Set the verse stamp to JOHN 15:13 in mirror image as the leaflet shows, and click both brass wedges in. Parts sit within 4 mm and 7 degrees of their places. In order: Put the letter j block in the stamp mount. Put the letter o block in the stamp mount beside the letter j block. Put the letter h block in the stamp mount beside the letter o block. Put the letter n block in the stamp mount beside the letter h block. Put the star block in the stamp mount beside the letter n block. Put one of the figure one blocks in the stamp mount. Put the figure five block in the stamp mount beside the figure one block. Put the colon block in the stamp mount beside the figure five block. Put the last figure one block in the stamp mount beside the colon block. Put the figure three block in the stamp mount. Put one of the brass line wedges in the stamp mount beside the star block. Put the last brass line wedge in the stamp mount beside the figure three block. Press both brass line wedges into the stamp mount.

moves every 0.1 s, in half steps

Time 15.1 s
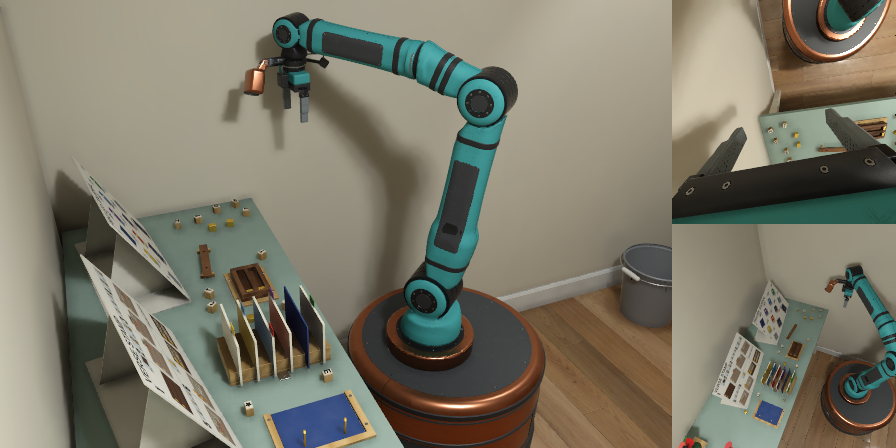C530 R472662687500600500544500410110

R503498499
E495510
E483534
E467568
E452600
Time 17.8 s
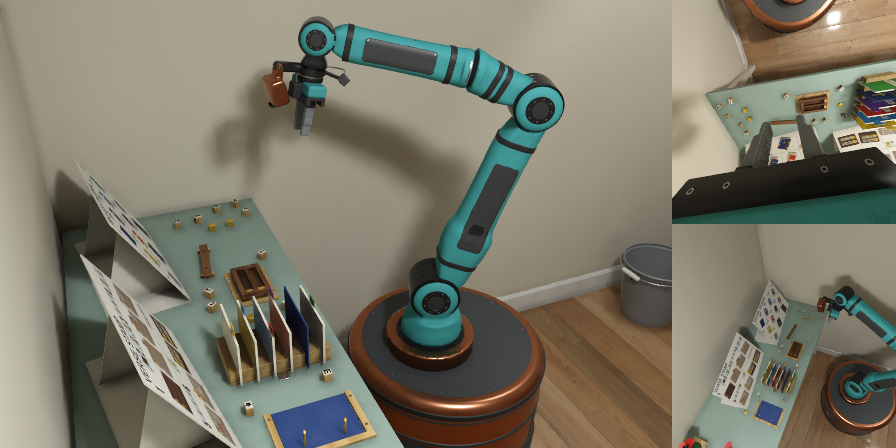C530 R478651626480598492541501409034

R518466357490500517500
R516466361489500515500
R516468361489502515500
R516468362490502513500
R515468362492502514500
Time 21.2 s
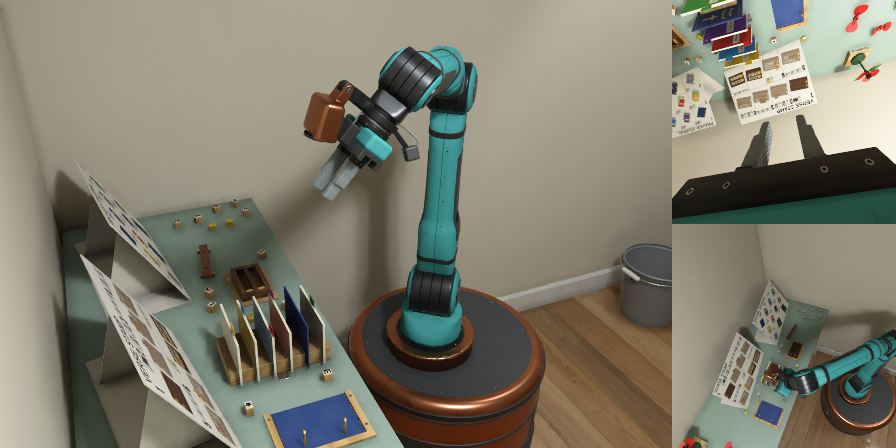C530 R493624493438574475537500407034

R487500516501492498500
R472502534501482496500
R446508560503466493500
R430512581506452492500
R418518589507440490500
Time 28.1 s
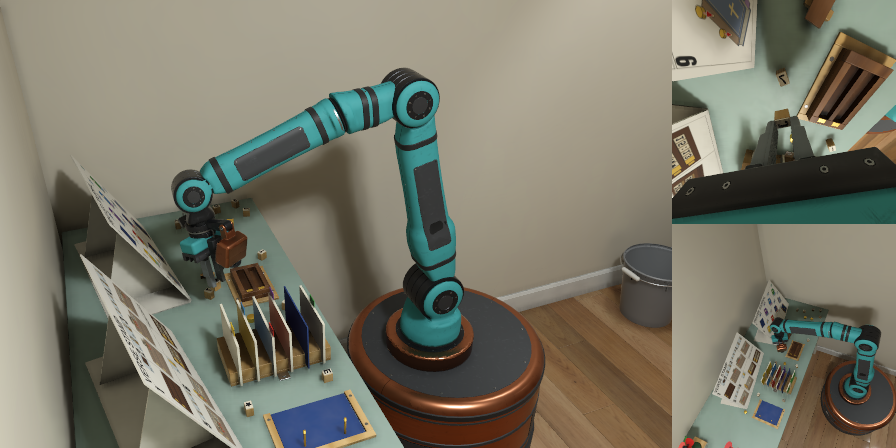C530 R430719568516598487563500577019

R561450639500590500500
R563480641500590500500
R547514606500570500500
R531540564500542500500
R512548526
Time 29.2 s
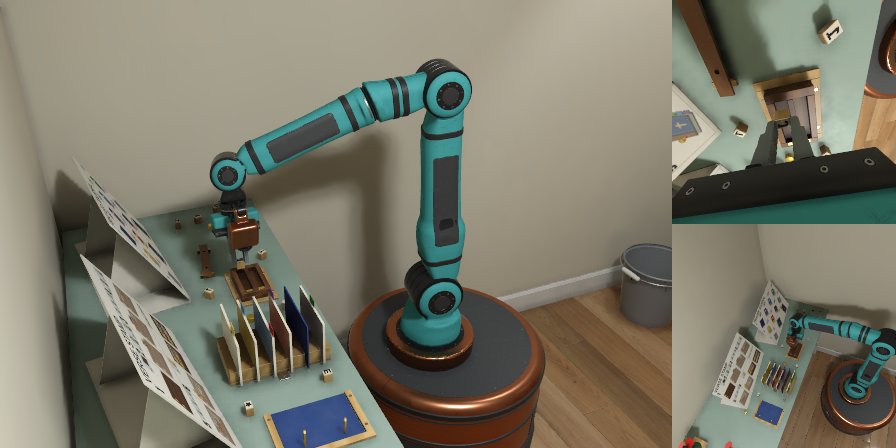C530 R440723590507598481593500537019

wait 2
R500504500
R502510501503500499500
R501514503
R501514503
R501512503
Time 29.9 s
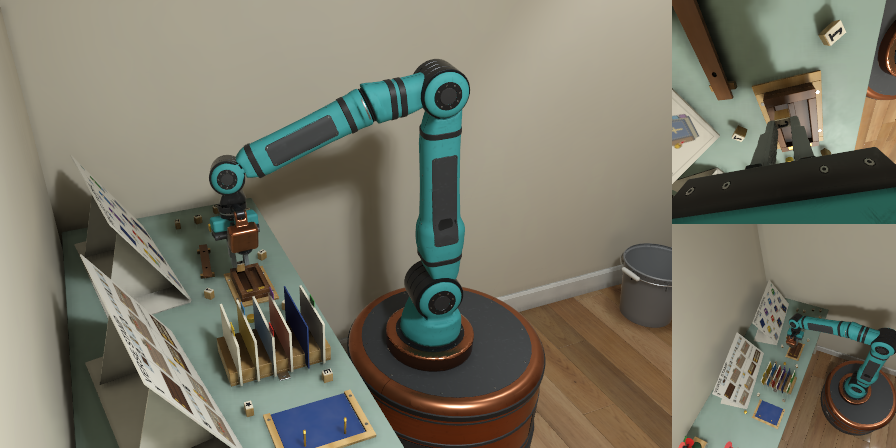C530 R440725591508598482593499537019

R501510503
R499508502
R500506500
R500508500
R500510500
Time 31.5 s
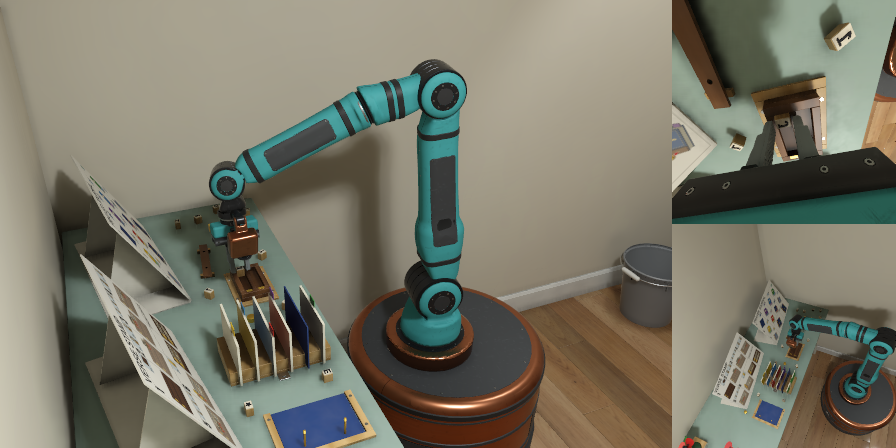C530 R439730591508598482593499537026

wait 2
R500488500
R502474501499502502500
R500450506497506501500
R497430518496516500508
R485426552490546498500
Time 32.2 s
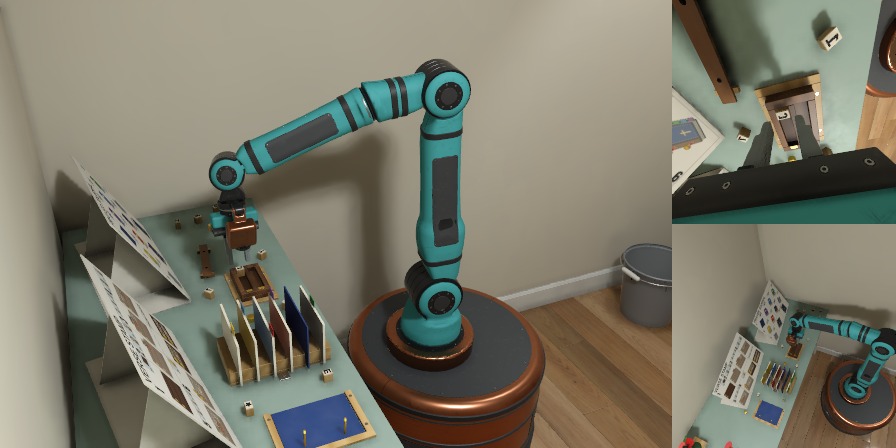C530 R438722593507598480595500532034

R472438590482578498500
R463462616477604500500
R460480627473616502500
R462490627474620508500
R462496629475620512500
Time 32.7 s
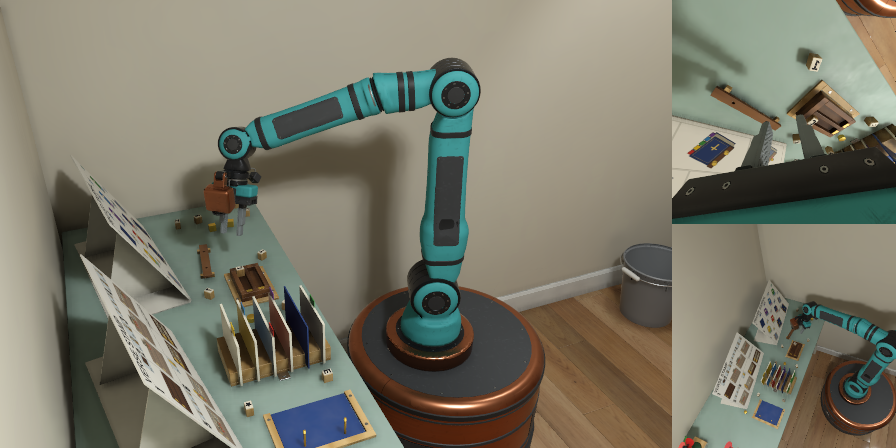C530 R431716615486593466592500462034

R462498624480614515500
R465500615483606515500
R467500610488598517500
R468500606490594518500
R468500606494594521500
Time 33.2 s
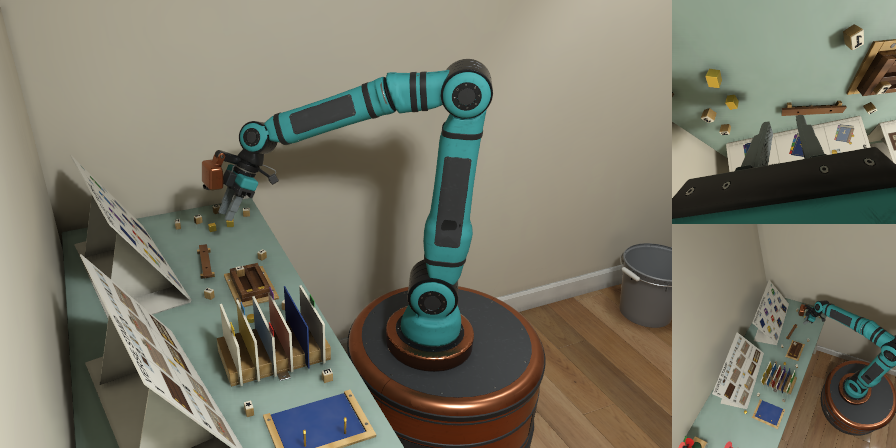C530 R424716638455586477544499410034

R468500604494592522500
R470500596498588521500
R474500590501582521500
R475498581504574519500
R478500574504568518500
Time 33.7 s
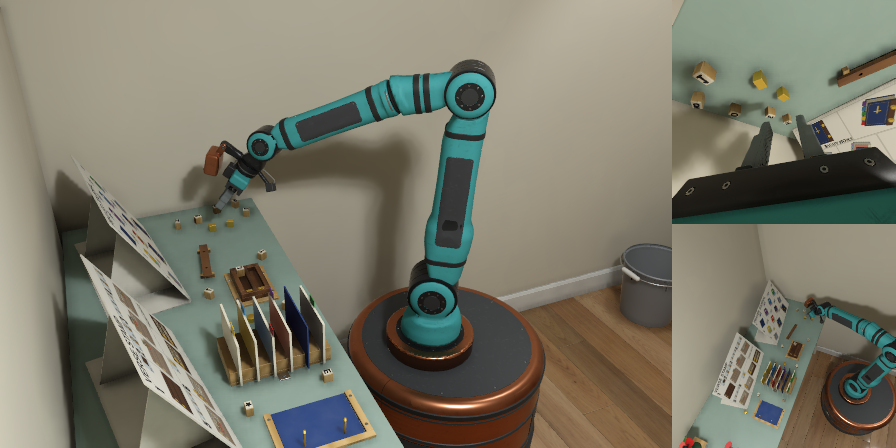C530 R418717657440579507487499401034

R479500566505564516500
R481502562507562515500
R481502559508560512500
R480502561509562514500
R478504563510564513500
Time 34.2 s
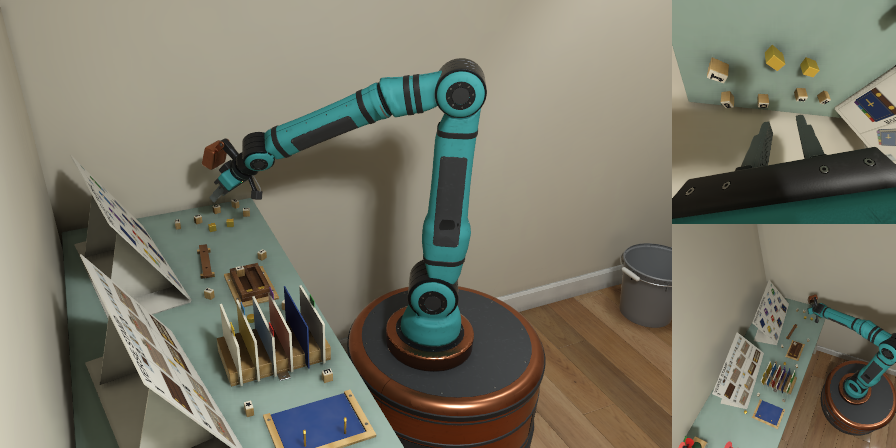C530 R413718670442573536447500415034

R477516568512568514500
R473538577514572512500
R475556573512566511500
R482568550510546507500
R491562524
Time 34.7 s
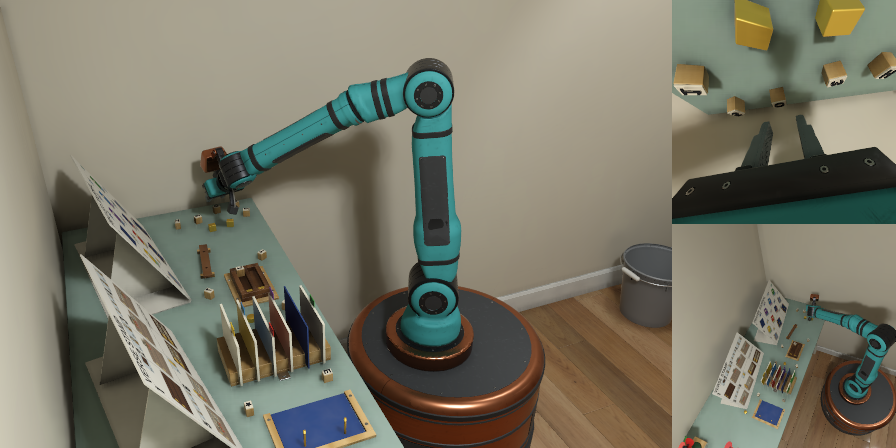C530 R409727684458567562417499445034

R498548506
R502530501
R501514498
hold
hold
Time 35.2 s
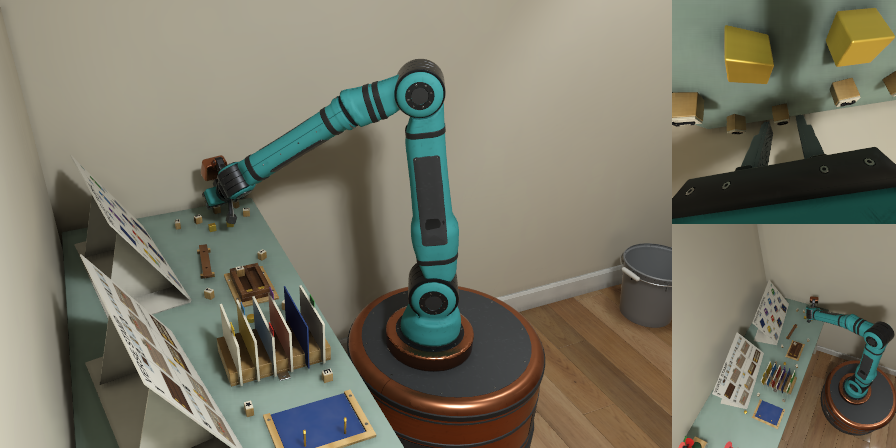C530 R409732684459566564416500446034

hold
R503498499
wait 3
R502498501500504500500
R501498503500508500500
R501498503
hold
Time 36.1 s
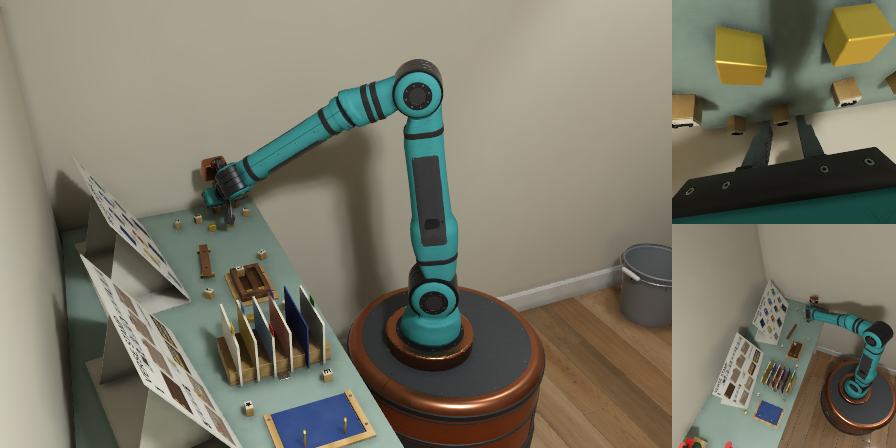C530 R408733685461566565414500449034

hold
hold
R503498499502502501466
hold
hold
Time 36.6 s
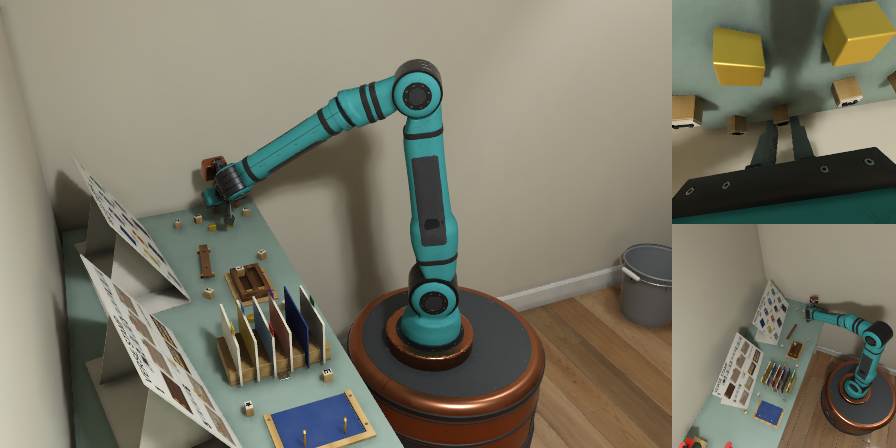C530 R409733685462565566414500450019

hold
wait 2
R502482501
R503462499500498500500
R505424491500488500500
R509392480499476502500
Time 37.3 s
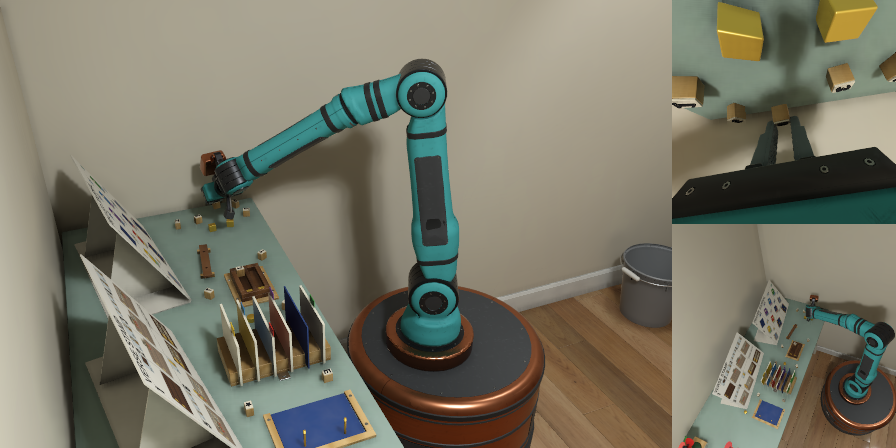C530 R409726684460565565415501447019

R517378456499454502500
R522382436499434502500
R527408426500424500500
R526432426500426500500
R525452432499432501500
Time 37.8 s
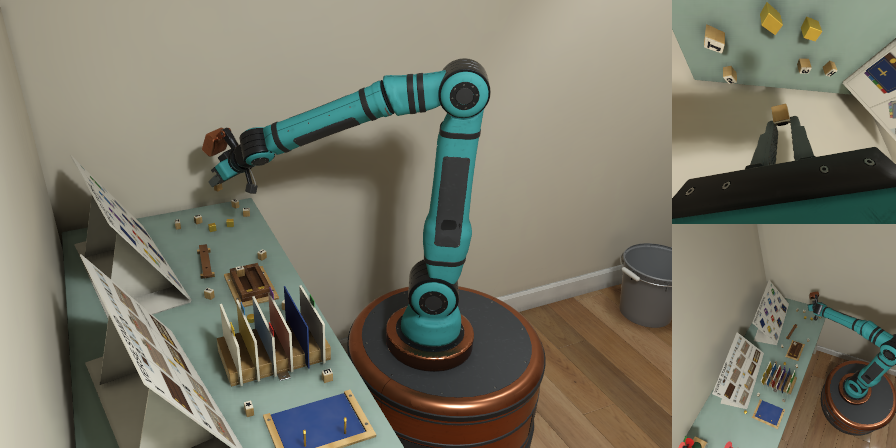C530 R413707672437566542445501416019

R521466438500440503500
R521472441499446503500
R519478444501448502500
R521480444500450500500
R521484443500450500500
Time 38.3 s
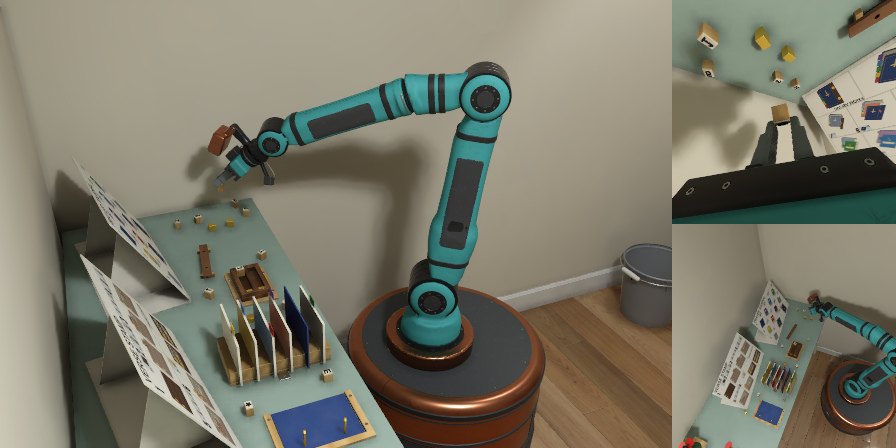C530 R417702660426566516480501402019

R522484439498448500500
R523486435498446500500
R524486425498440500500
R527486411498432500500
R533486397498420500500
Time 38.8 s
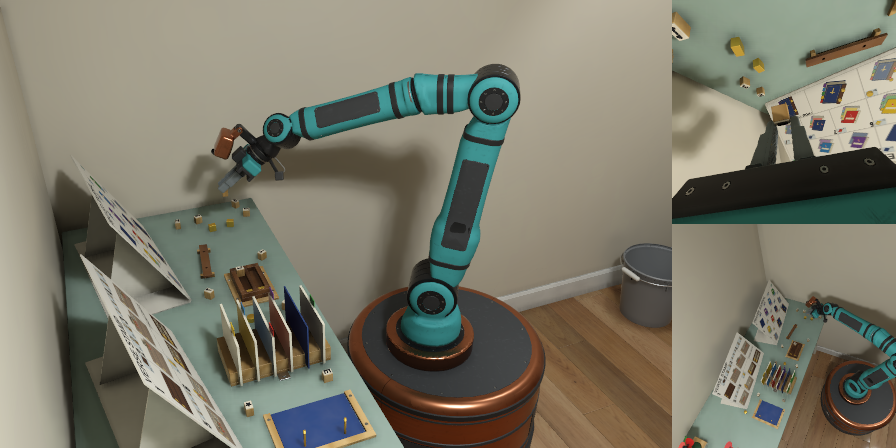C530 R421700646426566486519501402019

R538488386498412502500
R541492378498404501500
R543496373497402501500
R542502373498400499500
R542508375498400499500
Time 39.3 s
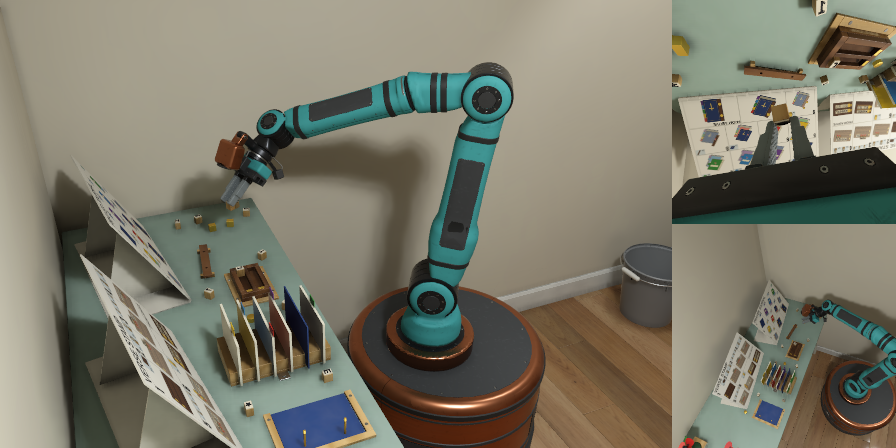C530 R429699622449566445575502433019

R543512378497398497500
R541516381498398497500
R542524385498398497500
R539532389498400496500
R539550393499402496500
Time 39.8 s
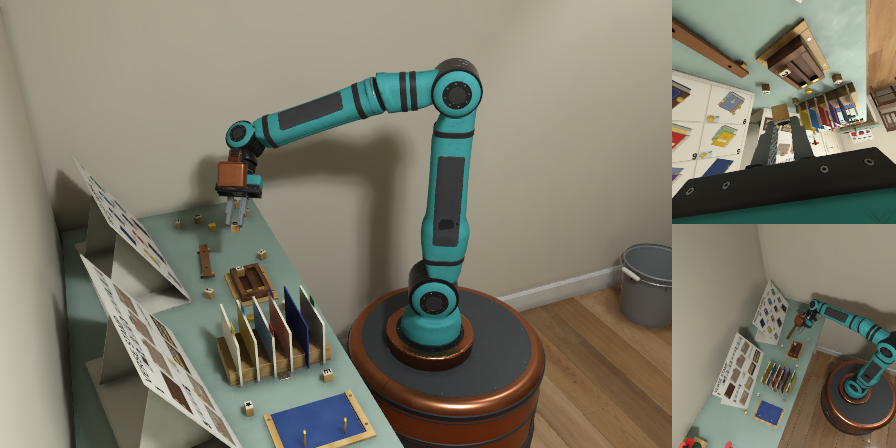C530 R437703598496566425600501496019

R537578399500408496500
R532594417500424498500
R522596445498450498500
R513580473499474498500
R508556490
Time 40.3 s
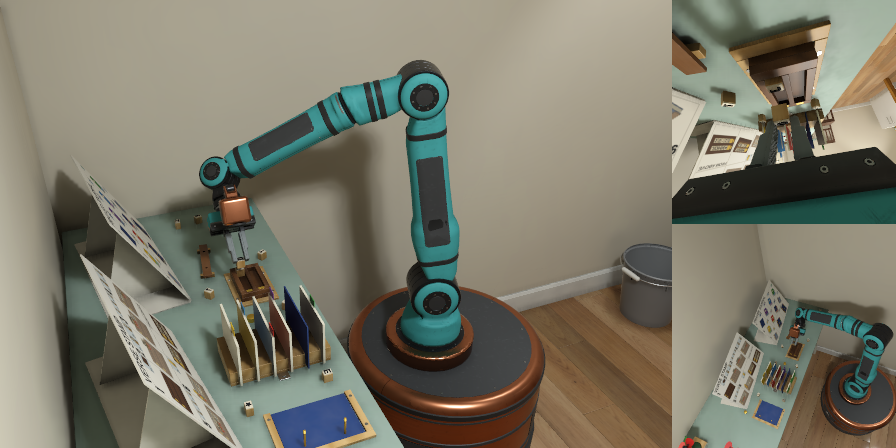C530 R441720585527565429593500536019

R505534498
R503516499
hold
hold
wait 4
R501504503
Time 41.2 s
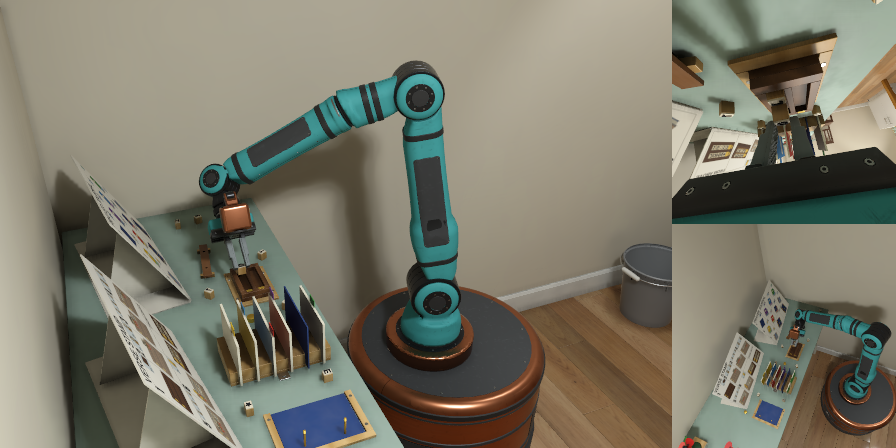C530 R441723585528565430593500537019

R500508504
R500512504
R501510503
R502508501
R500506500
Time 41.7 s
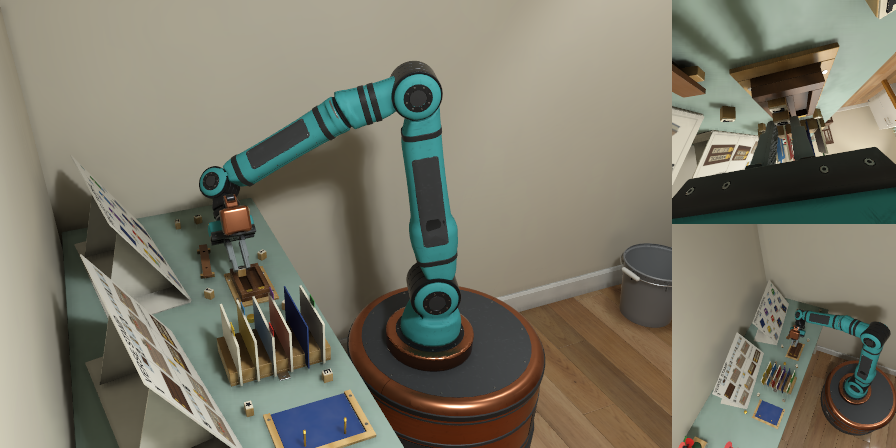C530 R441726586528565430593500537019

R500508500
R500510500
R501512503
R501510503
R501506503
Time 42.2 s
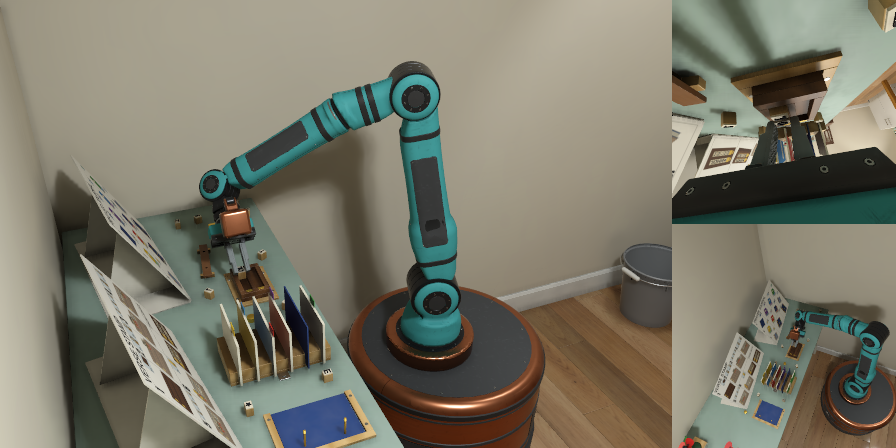C530 R441728586528565430593500537019

hold
hold
R502498501
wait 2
R500498500502500501510
R500498500502500501507
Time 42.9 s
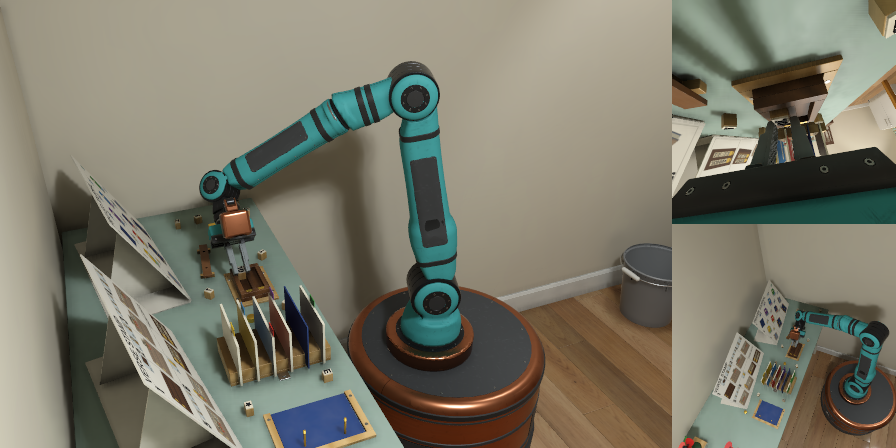C530 R441728586528565430593500537027

hold
R503498499500500500500
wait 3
R502488501
R502476501
R499450504500502500500
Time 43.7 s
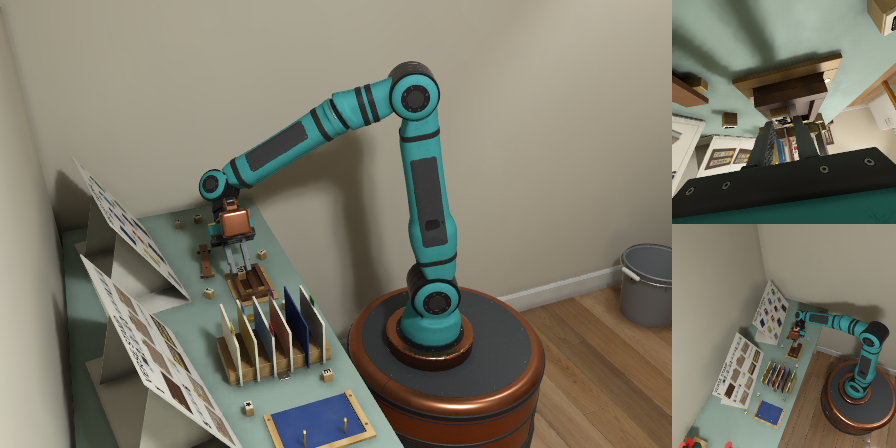C530 R441727586528566430593500537026

R490430513500510500508
R465426546502530501500
R437438581502554501500
R414462613504574501500
R403480626504586501500
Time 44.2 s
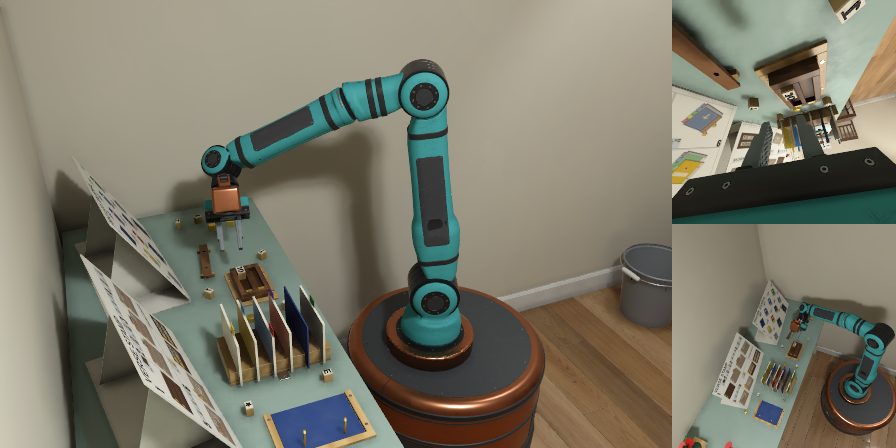C530 R432716597511566426599499514034

R397492633506590501500
R395498634506590500500
R396502636506590501500
R396504635506588501500
R396504636504588501500
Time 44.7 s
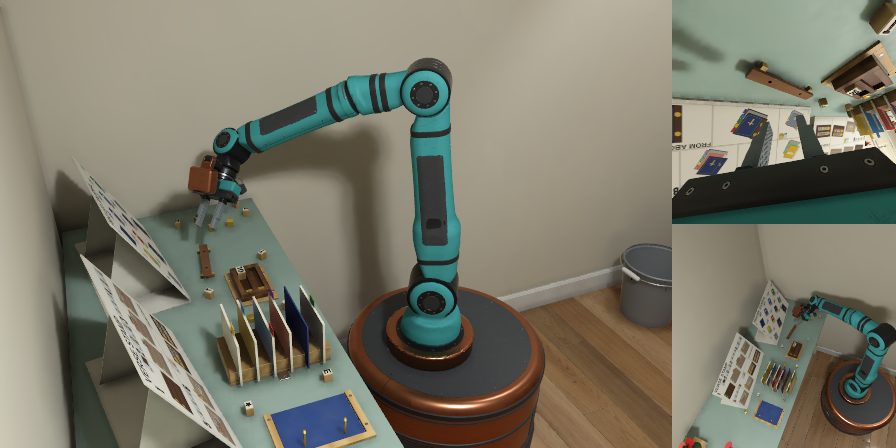C530 R411715623468569435589499455034

R394506635504590500500
R395510635504592499500
R397516631506592498500
R407536621504584498500
R420560605504572498500
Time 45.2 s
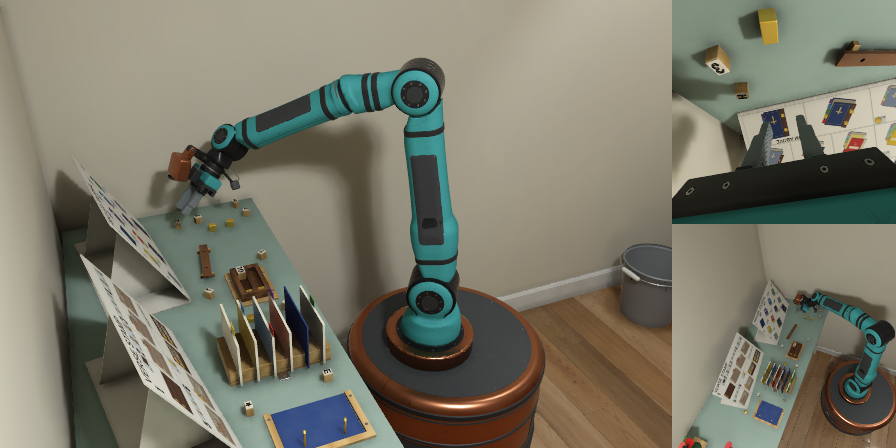C530 R390718650439571466547499412034

R446572571503550499500
R471572538
R491556514
R501540502
R502522501
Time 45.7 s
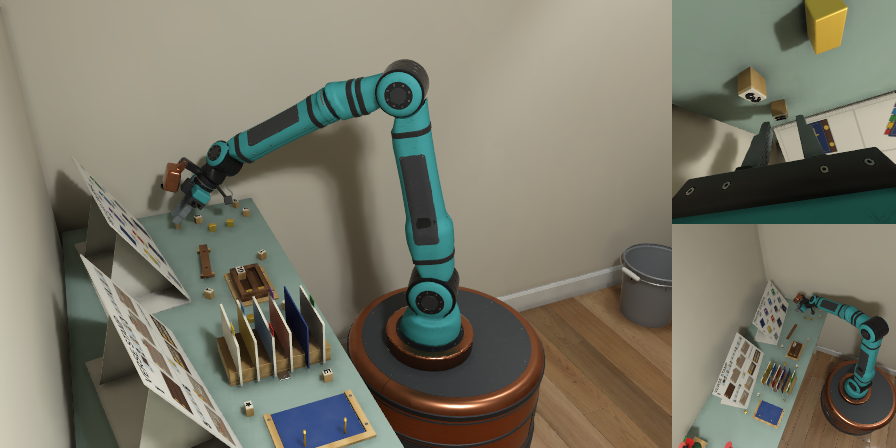C530 R383731659433572480527499404034

hold
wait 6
R502496499
hold
R503496497
hold
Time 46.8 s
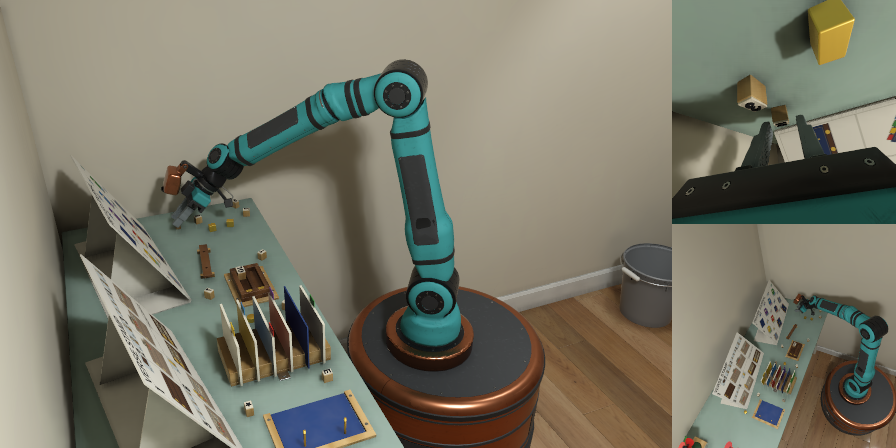C530 R383733659433572481527500404034

hold
hold
R500496500502502501500
R499496502502504501466
hold
hold
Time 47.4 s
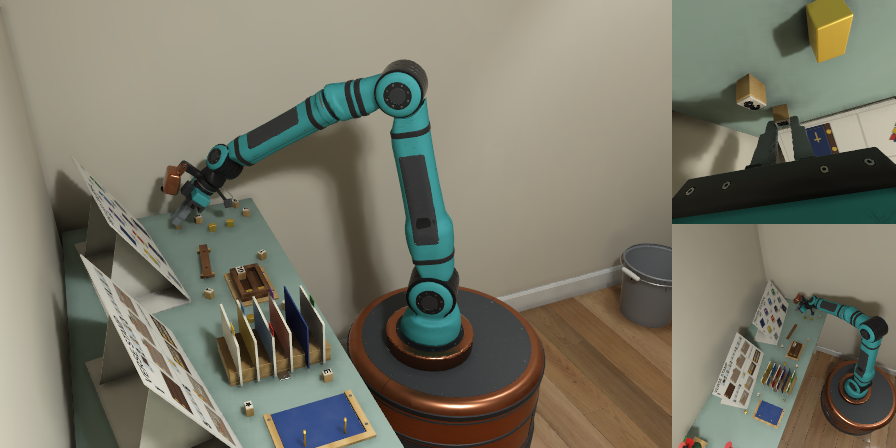C530 R383733659433572482526500403019

R500498500
hold
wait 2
R502482499
R505466497
R517436482499490502500
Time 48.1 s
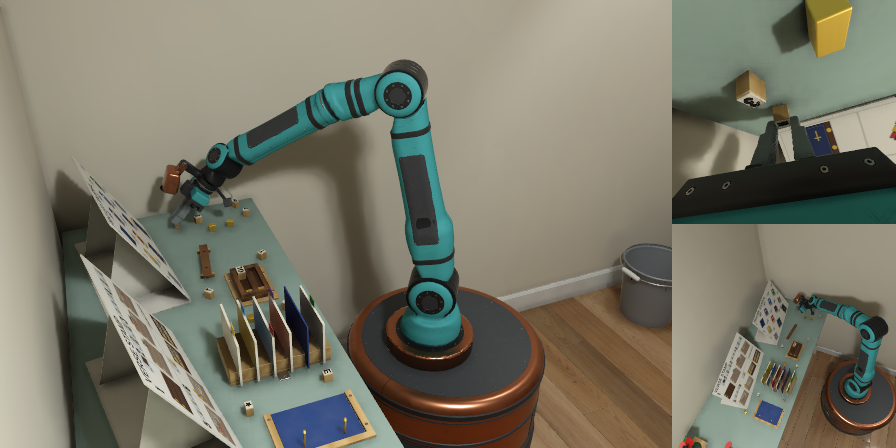C530 R383731659433572483526500403019

R532416463499478502500
R556416430500454500500
R578428402500436500500
R593448381498422499500
R602462369498416499500
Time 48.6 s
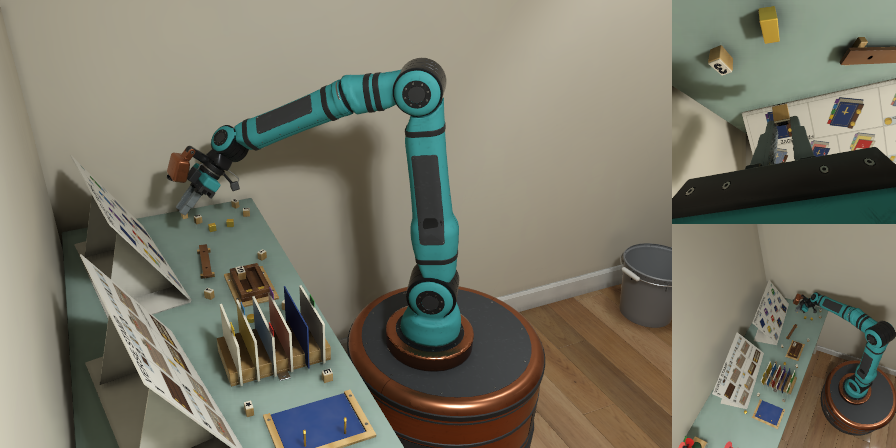C530 R393717645441572464553501415019

R605472365498414499500
R606480365498414499500
R606484366499416499500
R607484364499416498500
R606486364499416498500
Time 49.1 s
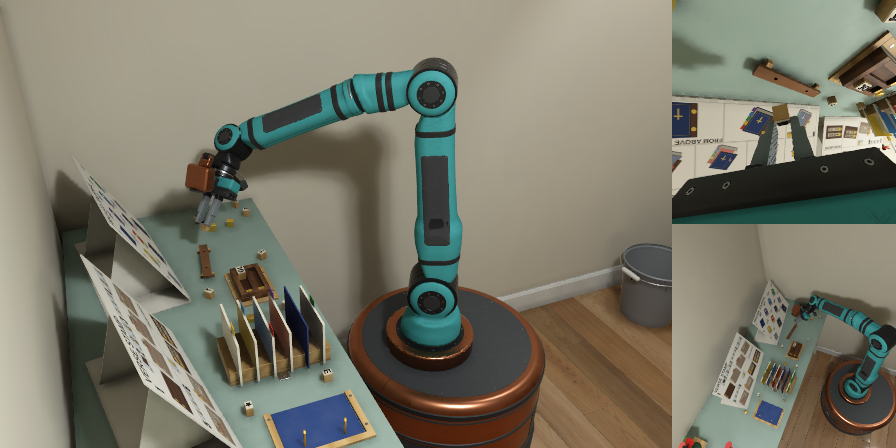C530 R414713619470572438591501458019

R608488363499416498500
R606494365499414496500
R606500367499412496500
R600516374498418498500
R591536386498428498500
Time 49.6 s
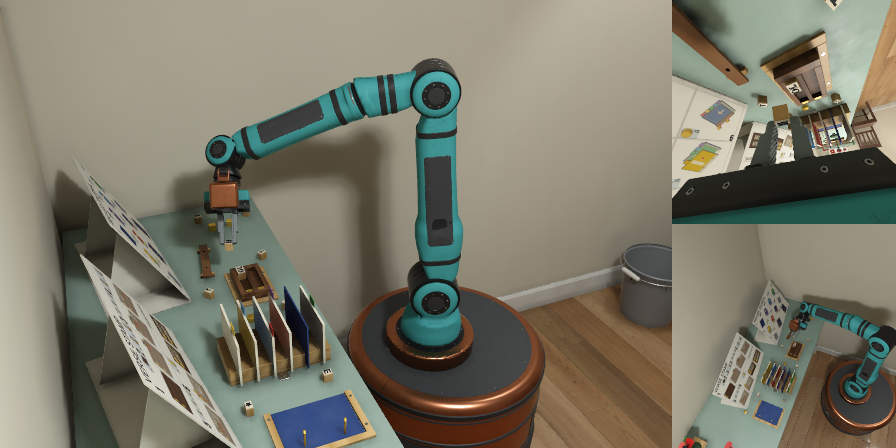C530 R434712592510573432599501515019

R566552418498450498500
R539558452499470498500
R517550480
R506538494
hold
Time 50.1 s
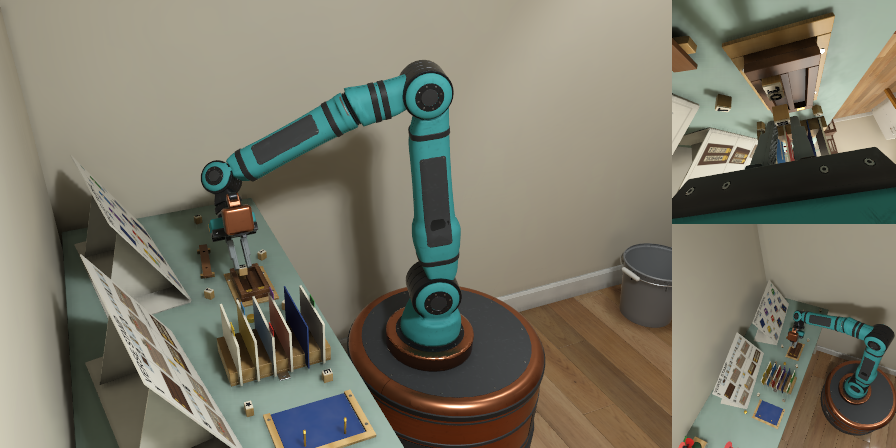C530 R443722582526572435593500537019

hold
hold
hold
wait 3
R501504503
R500508506
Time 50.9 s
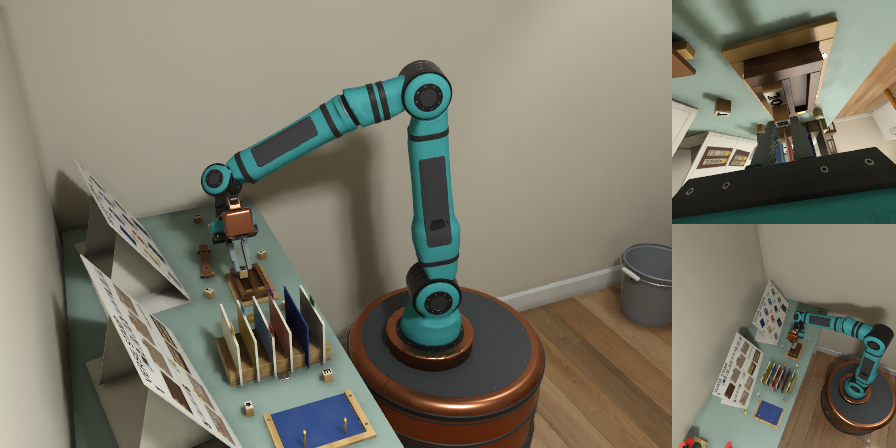C530 R443724582526572435593500537019

R500512506
R500512504
R500508500
R500506500
R500508500
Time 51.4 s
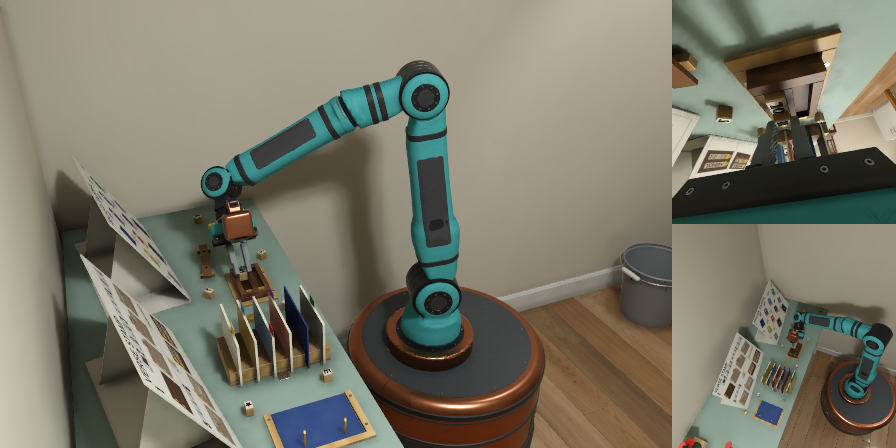C530 R442726583526572435593500537019

R500512500
R499512502
R501510503
R501506503
R501502503
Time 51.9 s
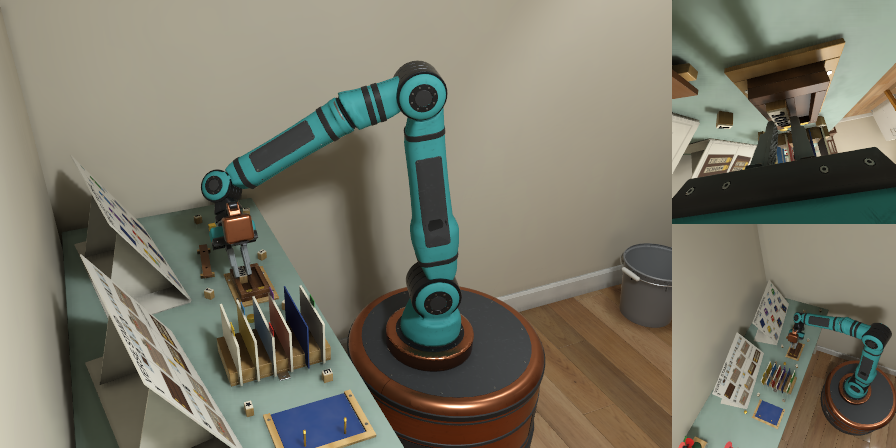C530 R442729583526572435593500537019

hold
R502498501502498501500
hold
hold
R500498500500500500500
hold
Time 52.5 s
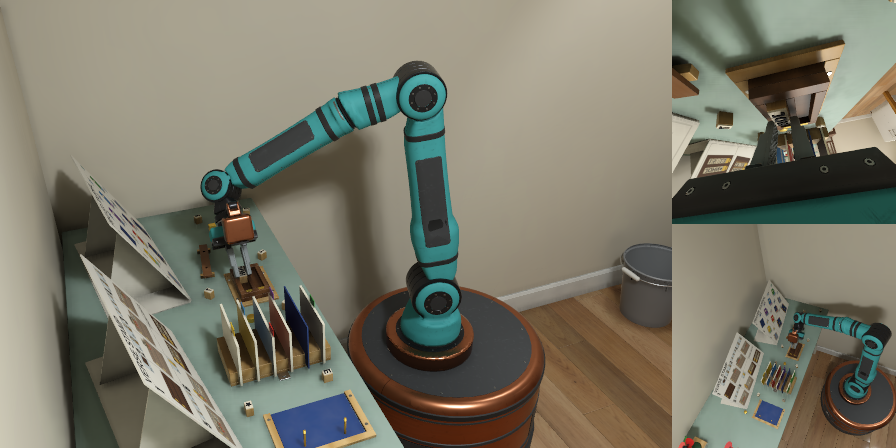C530 R442729583526572436593500537019

R500498500500500500510
R502498501500500500507
R503498499
hold
R503498499
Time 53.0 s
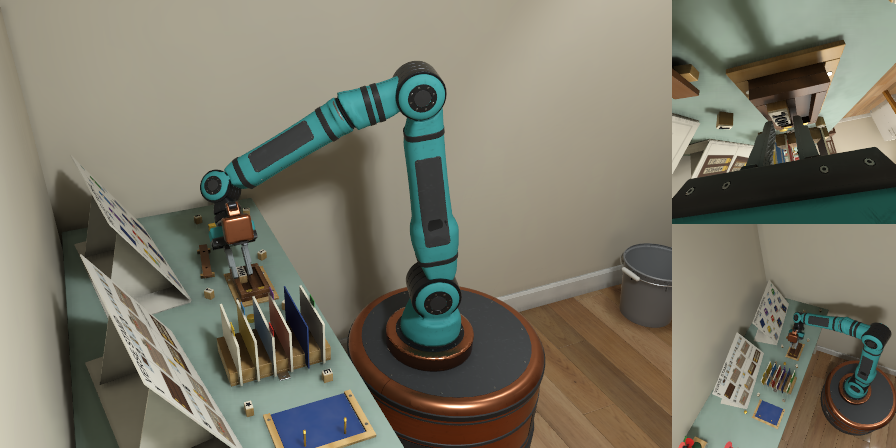C530 R442729583526572436593499537026

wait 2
R502488501
R503474499
R502444490
R500426472497502501508
R495434425494504500500
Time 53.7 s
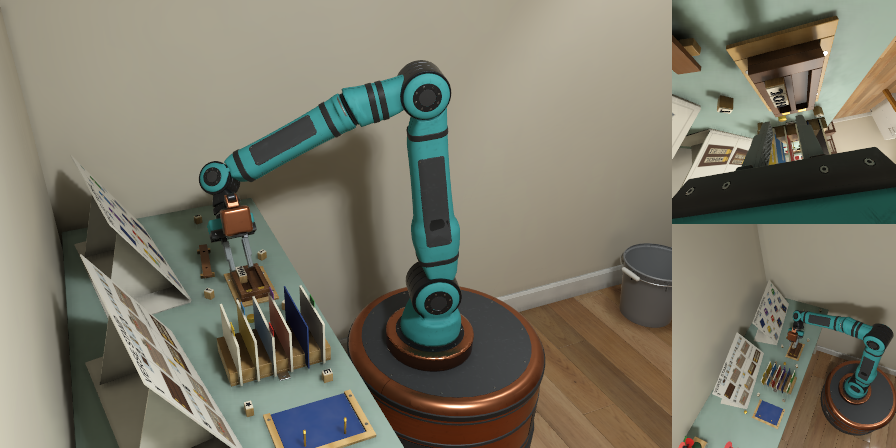C530 R442721581526572435593500537034

R490458378490506498500
R487486340487506495500
R487504326487508495500
R488528331487508495500
R489552347486508497500
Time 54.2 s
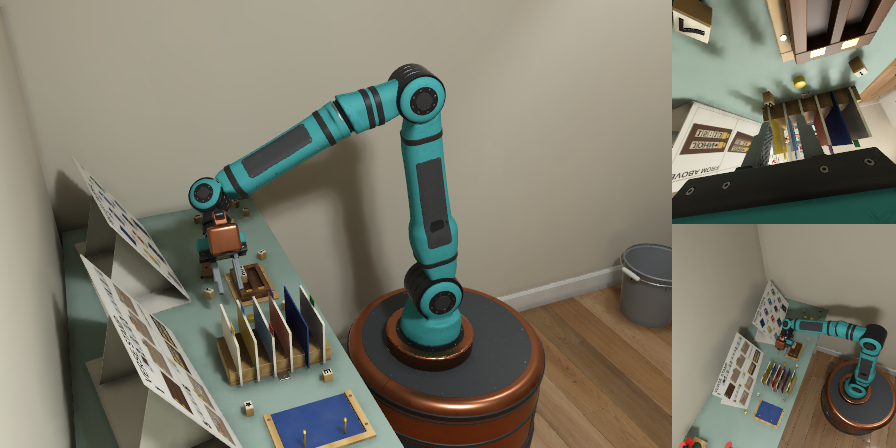C530 R439720550525566429594499533034

R492570394
R496576442492504499500
R501564479
R501544496
R502524501
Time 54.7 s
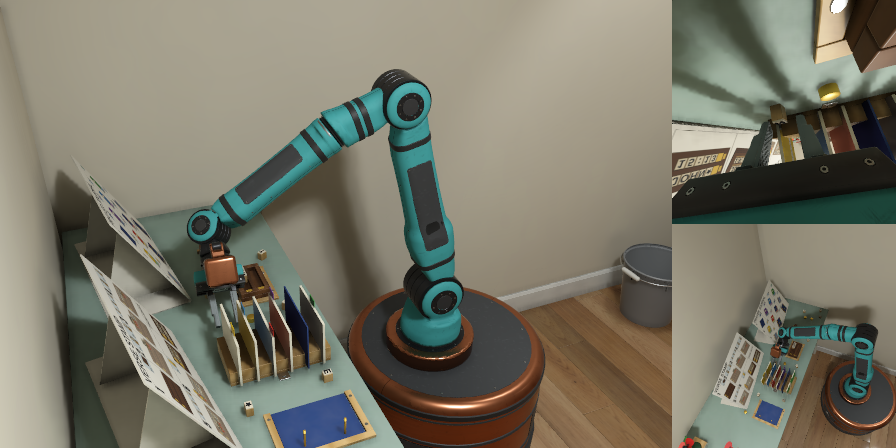C530 R438732540524563426595500531034

hold
hold
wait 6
R500498500
hold
hold
